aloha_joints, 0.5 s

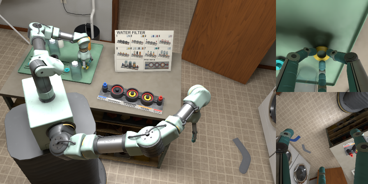R joints 117 31 -107 59 -112 123 74, 599 -283 321, 0 0 -100, 0 100 0, 142, tips 0 -82 147, 71 41 147, -71 41 147. L joints 97 94 -115 109 -122 87 0, 312 538 32, 0 0 -100, 99 16 0, 29, tips 0 21 146, 21 -11 147, -20 -11 147. Torso joints 381. Base. Camera 60 -722 1321, 31 55 -78, 92 -39 9
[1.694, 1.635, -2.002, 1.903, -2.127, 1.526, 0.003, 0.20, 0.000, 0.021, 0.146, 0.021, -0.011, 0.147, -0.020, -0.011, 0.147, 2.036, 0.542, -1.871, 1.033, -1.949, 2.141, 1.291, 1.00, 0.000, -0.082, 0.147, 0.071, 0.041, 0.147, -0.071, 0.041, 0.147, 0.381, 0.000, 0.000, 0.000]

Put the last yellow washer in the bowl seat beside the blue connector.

[1.795, 1.441, -1.983, 1.985, -2.120, 1.660, 0.205, 0.10, 0.000, 0.012, 0.143, 0.008, -0.005, 0.141, -0.007, -0.005, 0.141, 2.038, 0.541, -1.877, 1.032, -1.942, 2.136, 1.292, 1.00, 0.000, -0.082, 0.147, 0.071, 0.041, 0.147, -0.071, 0.041, 0.147, 0.381, 0.000, 0.000, 0.000]
